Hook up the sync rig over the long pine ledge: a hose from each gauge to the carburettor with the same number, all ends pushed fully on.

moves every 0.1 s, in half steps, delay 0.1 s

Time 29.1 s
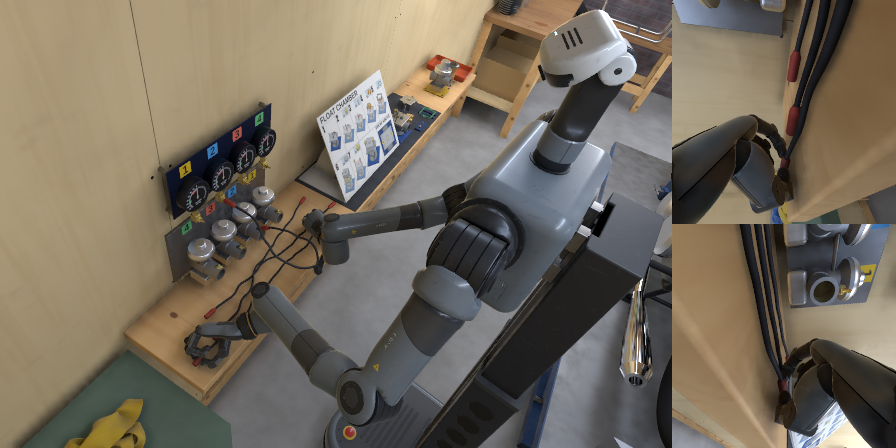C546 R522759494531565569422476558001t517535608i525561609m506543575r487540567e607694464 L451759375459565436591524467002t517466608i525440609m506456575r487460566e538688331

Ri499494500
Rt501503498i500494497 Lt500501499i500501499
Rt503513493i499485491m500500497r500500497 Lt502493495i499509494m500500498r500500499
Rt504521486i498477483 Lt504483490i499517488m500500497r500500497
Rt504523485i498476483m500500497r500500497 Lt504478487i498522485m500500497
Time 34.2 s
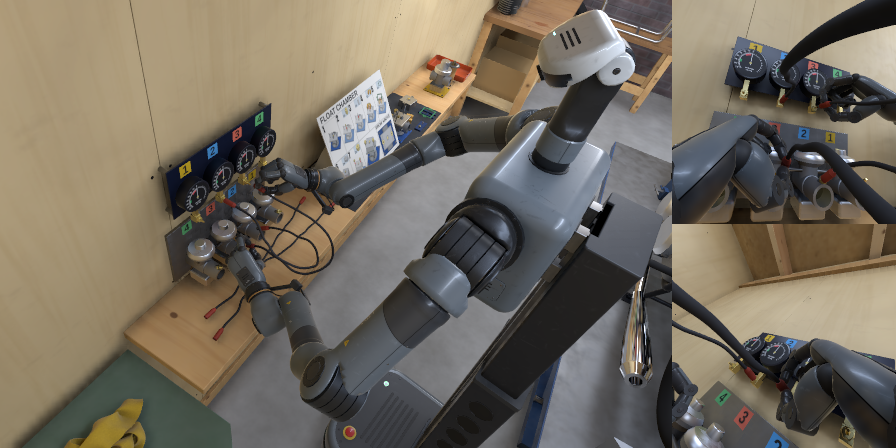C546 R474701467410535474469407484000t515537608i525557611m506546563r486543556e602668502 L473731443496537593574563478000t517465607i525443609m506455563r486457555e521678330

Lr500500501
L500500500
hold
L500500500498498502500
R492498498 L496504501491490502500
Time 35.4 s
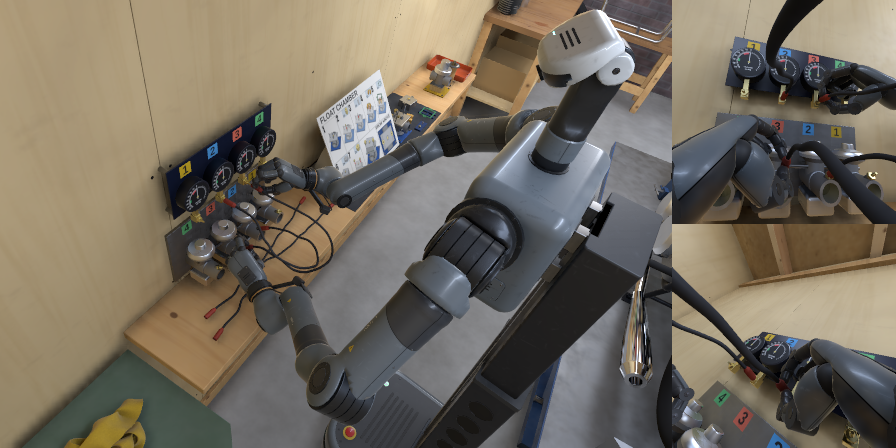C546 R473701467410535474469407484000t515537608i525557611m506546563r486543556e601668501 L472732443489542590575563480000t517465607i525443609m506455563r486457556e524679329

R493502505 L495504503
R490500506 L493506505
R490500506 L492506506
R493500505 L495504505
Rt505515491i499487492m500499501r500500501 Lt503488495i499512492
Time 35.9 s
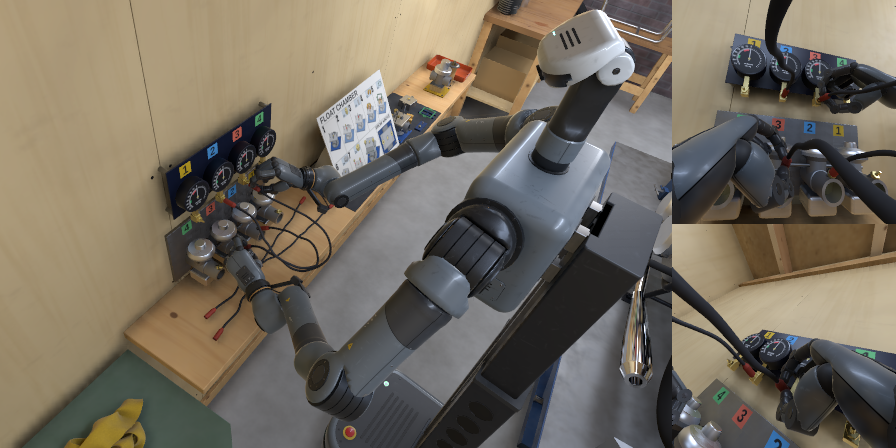C546 R471701468410535474468407483000t515536608i525557611m506546563r486543556e599667500 L470733444488541590575564480000t517465607i525443609m506455563r486457556e524680331

Rt505517490i499484490 Lt504486493i499515490m500500501
Rt506520488i499482488 Li499514490
R497498503t507523485i499479485 L498502502t504485492i499516489
R492496506t507525483i498477483 L495506503t504482490i499518487
R488494510t507526482i498476482 L492510506t504480489i498519485
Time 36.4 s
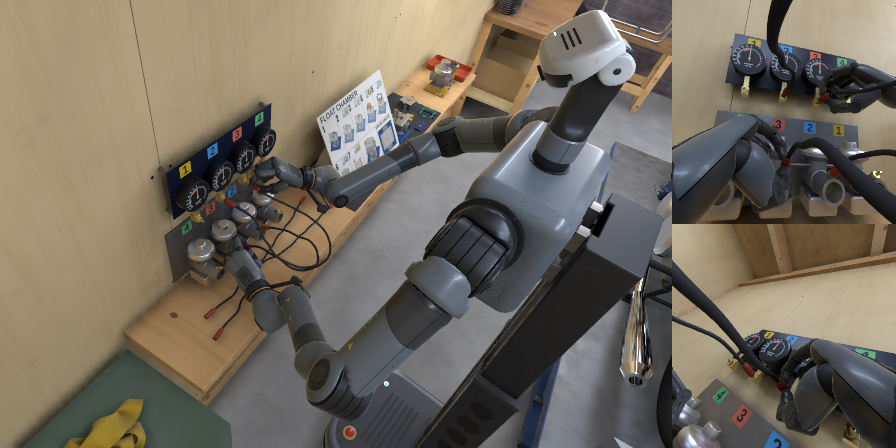C546 R471701468410535474468407483000t515537608i525557611m506545563r486543557e599667500 L470733444488541590575564481000t517465607i525443609m506455564r486457556e524680331

R483494511 L488512510t505478487i499521483
R480494514 L485514511t505477486i498522482
R476494515 L483516511
R476494517 L481518510
R476496517t507525484i498476480 L483518511
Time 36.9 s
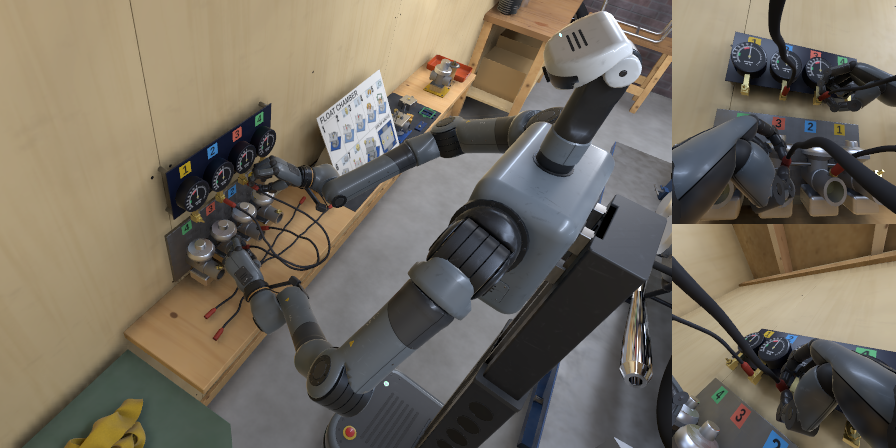C546 R469701469410535474468407483000t515536608i525556611m506545564r486543557e596667499 L469735445488541590574564481000t517465607i525443609m506455564r486457556e523681334

Li498522484
R483496513
hold
L488512508
R488498510 L490508506
R494498507 L495504505
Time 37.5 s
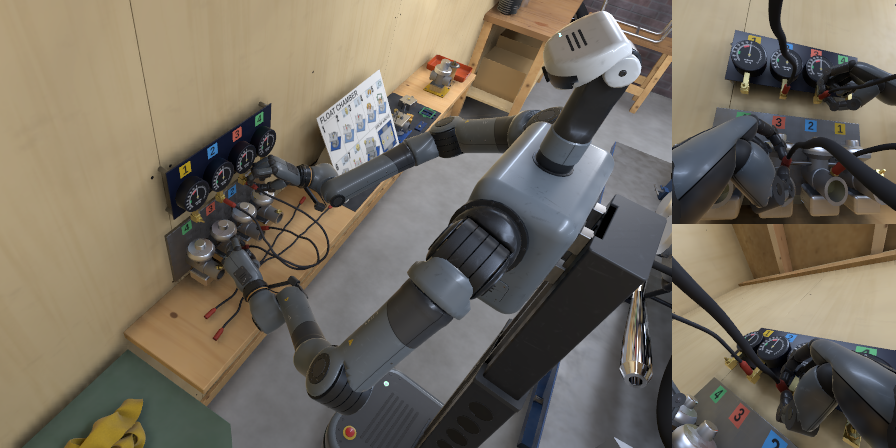C546 R469701469410535474468407483000t515536608i525556611m506545564r486543557e596667499 L469735445488541590574564481000t517465607i525443609m506455564r486457556e523681334

R497498503 L499502504
R500498502t505520489i498481486 L500500502t503481490i499517489
R500498502t502507497i500493496 L500500502t501493497i500506497
R500498502t500499500i500501500 Lt500501500i500499500
Rt500498500 Lt500502500
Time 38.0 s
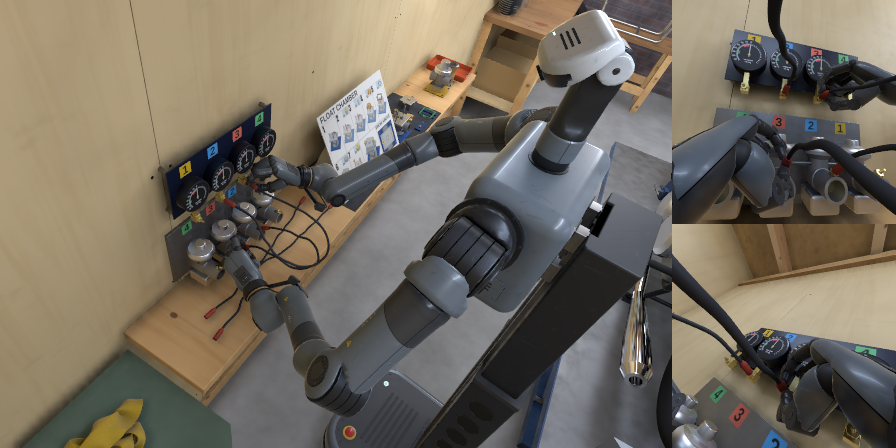C546 R469701469410535474468407484000t514536608i525556611m506545564r486543557e597667499 L469735445488542590575564481000t517465608i525443609m506455564r486457556e523681333

Rt500498500i500502500 Lt500503500i500498500
Rt500498500i500503500 Lt500503500i500497500
Rt501494500i501507499m500500502r500499501 Lt500503500i500496500
Rt502494500i501505499m500499506r500499505 Lt501503500
Rt502498500i500503499m500500506r500499505 Lt500501500i500498500m500501502r500501502
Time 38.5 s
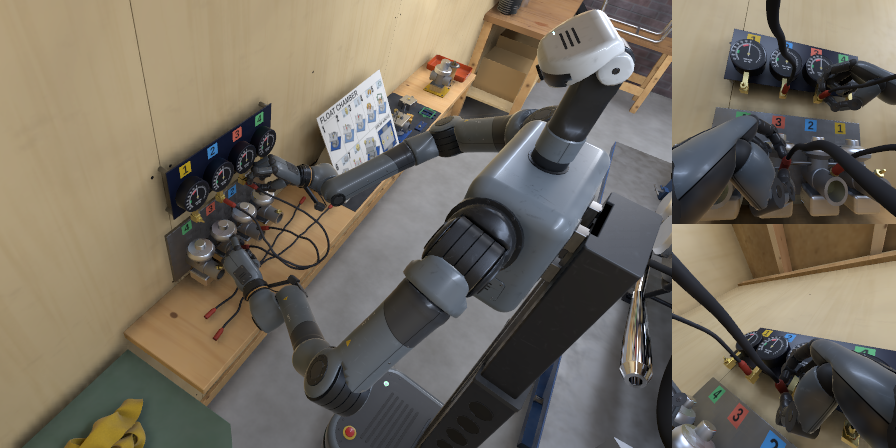C546 R469701470410535475469407484004t514532608i525561611m506545564r486543557e597667499 L469735445488542590575564480006t517469607i525440609m506455564r486457556e523681333

Ri500500499m500500506r500499505 Lm500501505r500502505
R504500501t501501500m500500506r500499505 L501498496t500499500m500500506r500503506
R521496507r500499504 L503494478m500500506r500502507
R540492515500502500500r500499503e539494527 L505486460500500502500m500500505r500501505
R556496525506512499500m500500501e563502531 L507482442496494516500m500501505r500500504
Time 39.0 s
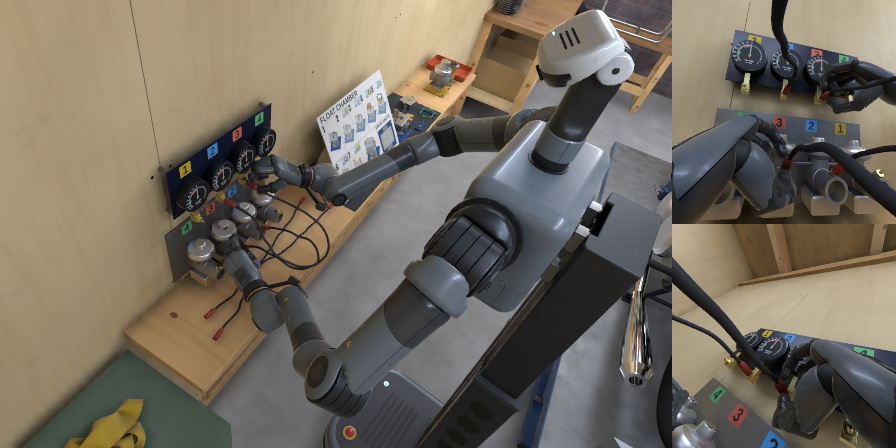C546 R471700470410535475468407484007t517530608i525563609m506544574r487541565e599667501 L469734443488542590575563480007t517470607i525438609m506455570r487460563e524680331

R565502531516522500500e583516523 L507484432491488531500
R565510537524528503500e586526509 L506492428483480537500
R564520545527532506500e579528497 L502496429479476540500
R558532550531536507500e568530489 L497502430471472539500
R556538554535538508500e559530485 L495504431465470535500
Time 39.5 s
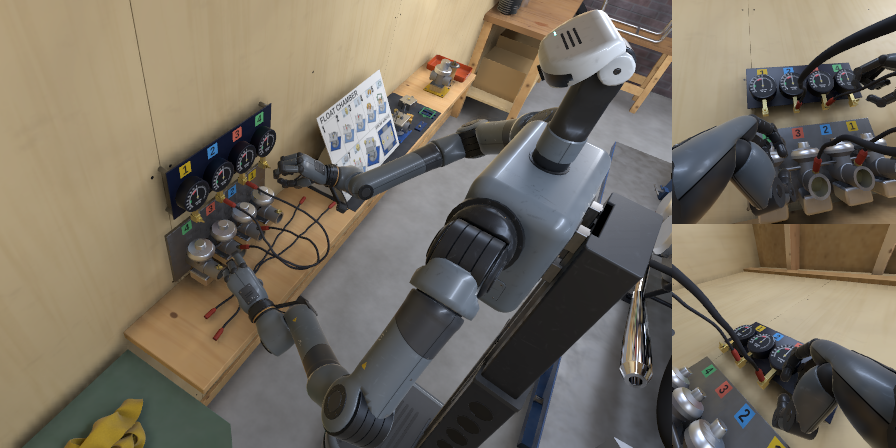C546 R487702480407536499466409476007t517530608i525563609m506544575r487540566e620671505 L469731425465546582559579480006t517470607i525438609m506456575r487460566e531677318

R551544557536540504500e550528478 L495508433463468529500e543494465
R548548560535540498500 L492510435462468524500
R543554563533544489500 L491512439459468517500
R539558562531546482500 L488514444459468511500
R531558560524546475500e521526470 L487516450457470507500
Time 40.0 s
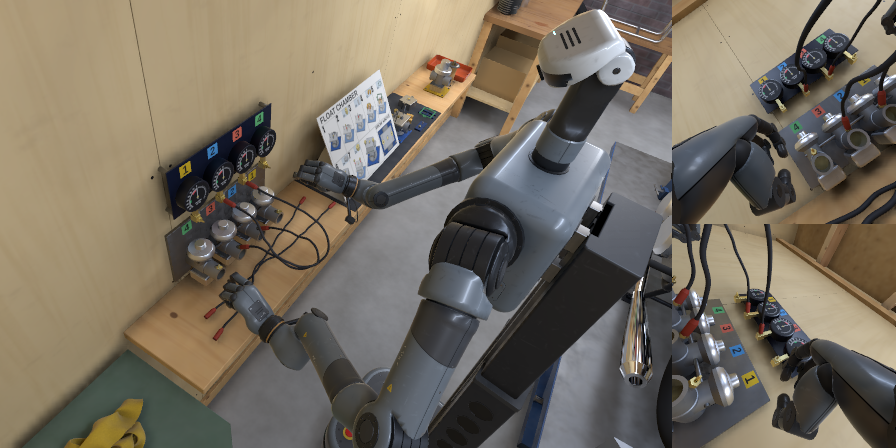C546 R502716500417529549450422462007t517530608i525563609m506544575r487540566e635681497 L466734404431558544546581464006t517470607i525438609m506456575r487460566e546676309

R525558561517544469500 L485516456458472505500
R516556557508544465500 L484516463457474500500e500500500
R511554552498544463500 L484516472458476497500
R504548546492542463500 L482514480456474494500
R499546541486542462500 L482516488455474492500
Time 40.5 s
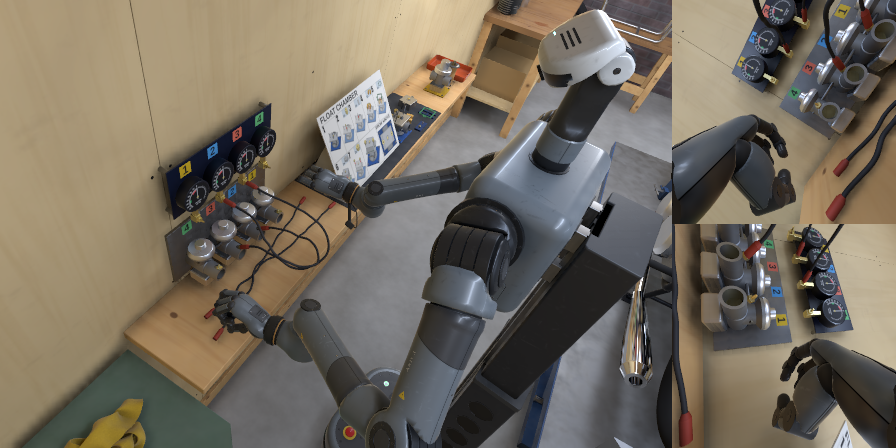C546 R509730515451541577420443479007t517530608i525563609m506544575r487540566e634685492 L462738393425566505555566449006t517470607i525438609m506456575r487460566e547676308

R493542533481540465500 L484516496454474487500
R486538524478538468500 L488516506453472483500
R480532514479536473500 L490514516453470479500
R479524503484530478500 L491512521460472479500
R486512497491518486500 L497508514476482486500
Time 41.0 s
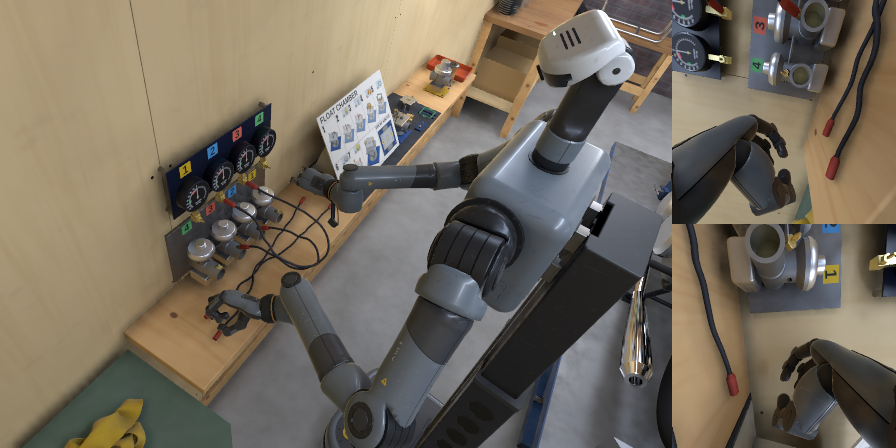C546 R507743523499563577406472521007t517530608i525563609m506544575r487540566e614686487 L459743392441566454577531444006t517470607i525438609m506456575r487460566e537684324

L501502504
hold
L502496498500500500500
hold
hold
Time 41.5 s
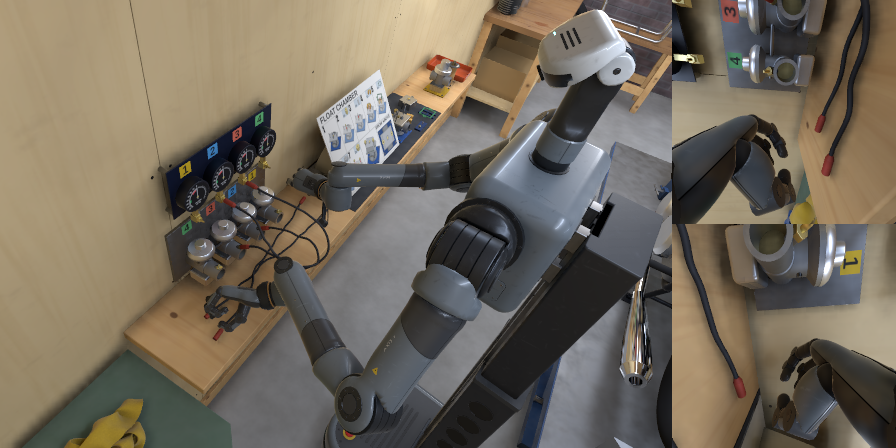C546 R507744523506565576407477527007t517530608i525563609m506544575r487540566e612686486 L459744392446565446581523447006t517470607i525438609m506456575r487460566e537685326

hold
hold
R500528498500498500500 L504530501500498500500
R500558498 L506558501
R498566498500498500500 L504564501
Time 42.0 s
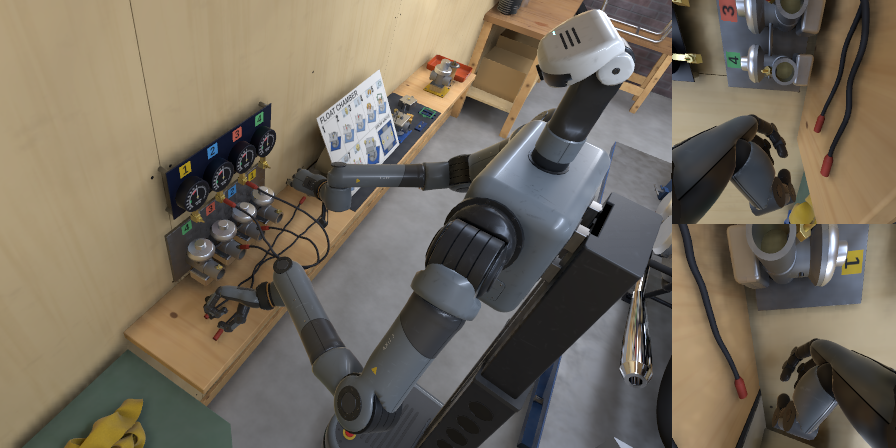C546 R506746523505565576406477526007t517530608i525563609m506544575r487540566e611686486 L459746392447565446582523447006t517470607i525438609m506456575r487460566e537686327

R498556500 L500556500
R498542500 L500544500
R500528498 L500528500
R502514498 L502514500
Rt501500500
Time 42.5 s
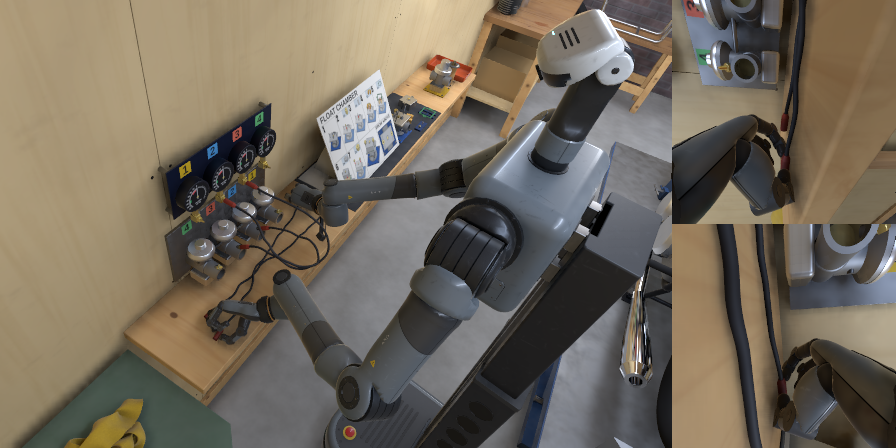C546 R506760522505565576406477526007t516530607i525563609m506544575r487540566e605687480 L459759393447565445582523448006t516470607i525438609m506456575r487460566e538689333

Ri500499500 Lt501501501
Rt501502501i499497500 Lt501499501i500503500
Rt501504500i499495500 Lt501496500i499505500
Lt501496500
Rt501503500i500494500 Lt501496500i500505500
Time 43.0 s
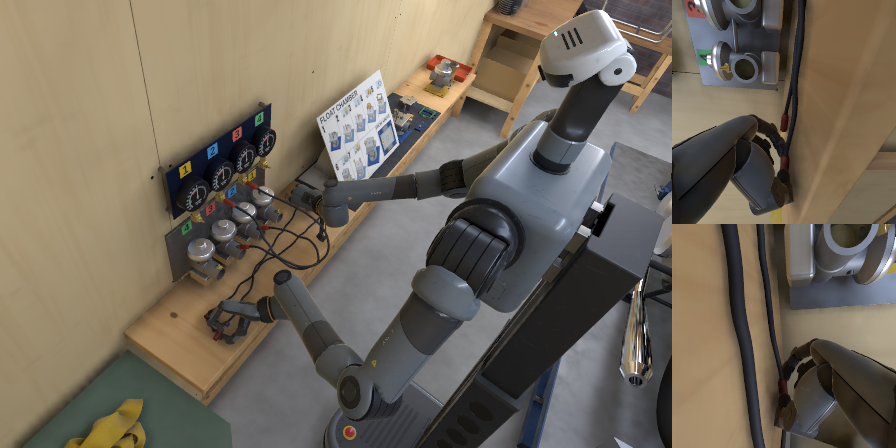C546 R506760522504565576406476526005t516532608i525562609m506544575r487540566e605687480 L459759393447565446582524448004t516468608i525438609m506456575r487460566e538689333

Ri499494499 Li499506500
Rt500502500 Lt501498498i500505497
Rt500498500i500498499 Lt502488493i499513492m500500497r500500498
Rt501508495i499491494m500500499r500500499 Lt504480487i499520485r500500497
Rt503517490i499483488m500500497r500500497 Lt504478486i498520486m500500497
